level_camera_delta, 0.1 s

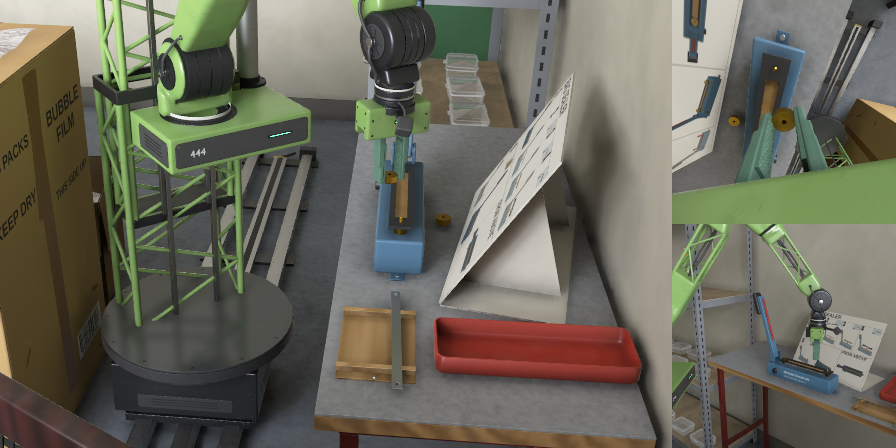R 103 623 1353, 0 100 1, -92 0 -40, 25. Base. Camera 757, 1 46 89, 100 -2 0

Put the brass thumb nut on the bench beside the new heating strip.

R489514450500508500490 B500500500
